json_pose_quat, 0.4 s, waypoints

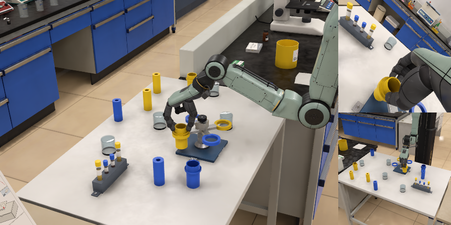R 492 278 944, 0 -1 -100, 87 50 0, 35, tips 19 29 148, 31 82 149, 7 83 150, -13 52 68. Base. Camera -586 1250 1755, 68 -58 -46, -66 -75 -3
{"arm": {"position": [0.492, 0.278, 0.944], "rotation": [0.002, 0.502, 0.865, -0.002], "gripper": 0.035, "thumb": [0.019, 0.029, 0.148], "index": [0.031, 0.082, 0.149], "middle": [0.007, 0.083, 0.150], "ring": [-0.013, 0.052, 0.068]}, "base": [0.000, 0.000, 0.000]}

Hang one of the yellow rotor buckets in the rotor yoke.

{"arm": {"position": [0.493, 0.278, 0.944], "rotation": [0.002, 0.500, 0.866, 0.003], "thumb": [0.019, 0.028, 0.148], "index": [0.031, 0.084, 0.149], "middle": [0.007, 0.084, 0.150], "ring": [-0.013, 0.051, 0.068]}, "base": [-0.001, 0.000, 0.000]}
